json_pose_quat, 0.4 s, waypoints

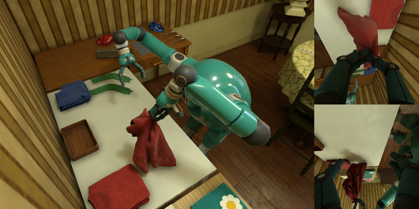R 411 -221 243, -1 51 -86, -100 -1 1, 110, tips 0 -64 145, 12 62 146, -12 62 147. L 493 168 352, 30 -28 -91, 95 5 29, 0, tips 0 7 145, 12 -3 146, -12 -5 147. Base. Camera 764 636 958, -36 -61 -71, -86 51 -1
{"right": {"position": [0.411, -0.221, 0.243], "rotation": [0.184, -0.685, 0.678, 0.192], "gripper": 0.110, "thumb": [0.000, -0.064, 0.145], "index": [0.012, 0.062, 0.146], "middle": [-0.012, 0.062, 0.147]}, "left": {"position": [0.493, 0.168, 0.352], "rotation": [0.208, 0.689, 0.694, 0.005], "gripper": 0.000, "thumb": [0.000, 0.007, 0.145], "index": [0.012, -0.003, 0.146], "middle": [-0.012, -0.005, 0.147]}, "base": [0.000, 0.000, 0.000]}

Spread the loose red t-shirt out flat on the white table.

{"right": {"position": [0.412, -0.229, 0.247], "rotation": [0.232, -0.669, 0.665, 0.239]}, "left": {"position": [0.490, 0.130, 0.403], "rotation": [0.320, 0.665, 0.673, 0.043], "thumb": [0.000, -0.022, 0.126], "index": [0.012, 0.019, 0.133], "middle": [-0.012, 0.021, 0.132]}}
